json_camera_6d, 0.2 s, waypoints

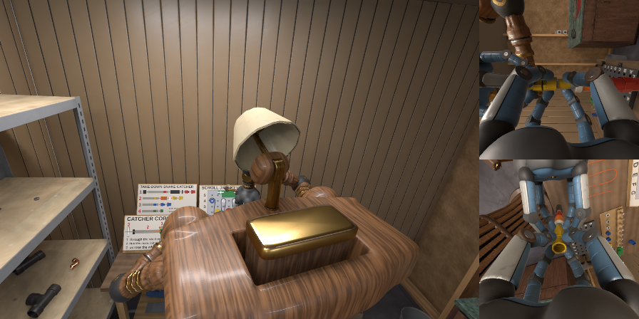R 32 293 1139, -6 92 39, 87 -15 47, 23, tips 0 -21 179, 21 0 178, 0 22 179, -21 0 179. L 20 352 1166, 98 12 -15, -17 91 -37, 33, tips 0 23 177, 28 0 178, 0 -30 178, -24 -2 178. Base. Camera 1127, 5 -92 -39
{"right": {"position": [0.032, 0.293, 1.139], "rotation": [-0.491, -0.368, 0.789, 0.869, -0.148, 0.472], "gripper": 0.023, "thumb": [0.000, -0.021, 0.179], "index": [0.021, 0.000, 0.178], "middle": [0.000, 0.022, 0.179], "ring": [-0.021, 0.000, 0.179]}, "left": {"position": [0.020, 0.352, 1.166], "rotation": [-0.093, -0.393, -0.915, -0.170, 0.911, -0.375], "gripper": 0.033, "thumb": [0.000, 0.023, 0.177], "index": [0.028, 0.000, 0.178], "middle": [0.000, -0.030, 0.178], "ring": [-0.024, -0.002, 0.178]}, "base": [0.000, 0.000, 0.000]}

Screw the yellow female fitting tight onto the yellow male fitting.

{"right": {"position": [0.032, 0.293, 1.139], "rotation": [0.115, -0.385, 0.916, 0.992, 0.097, -0.084], "gripper": 0.008, "thumb": [0.000, -0.008, 0.172], "index": [0.006, 0.000, 0.169], "middle": [0.000, 0.004, 0.169], "ring": [-0.003, -0.001, 0.169]}, "left": {"position": [0.020, 0.352, 1.166], "rotation": [-0.088, -0.392, -0.916, -0.174, 0.911, -0.373], "gripper": 0.018, "thumb": [-0.002, 0.016, 0.174], "index": [0.017, -0.007, 0.173], "middle": [0.007, -0.019, 0.173], "ring": [-0.011, 0.007, 0.171]}, "base": [0.000, 0.000, 0.001]}
